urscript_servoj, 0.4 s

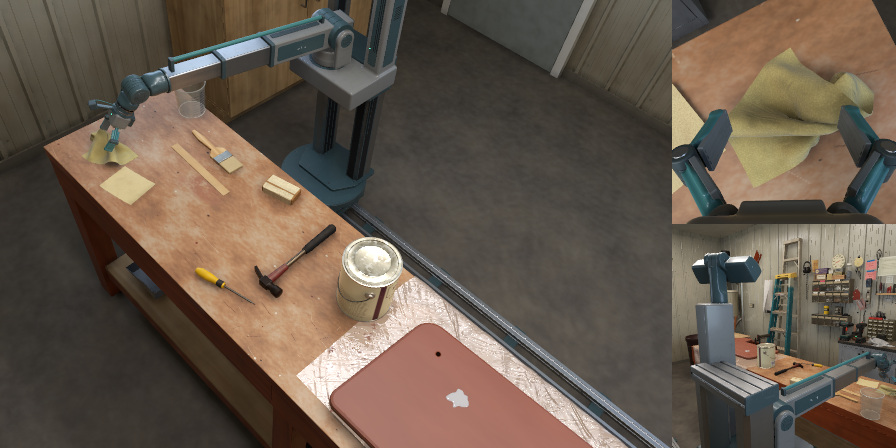R joints 7 94 177 177 -12 -61 -160, 973 -162 945, 52 -24 -82, -42 -91 0, 96. Torso joints 591. Base. Camera 1575 1317 2383, -50 -38 -78, -69 72 9
servoj([0.1305, 1.6339, 0.177, 0.177, -0.2032, -1.0581, -2.7887])
rq_move(0)
set_torso([0.591])
set_base([0.000, 0.000, 0.0000])

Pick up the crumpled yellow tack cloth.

servoj([0.1353, 1.5795, 0.179, 0.179, -0.2161, -1.0024, -2.7749])
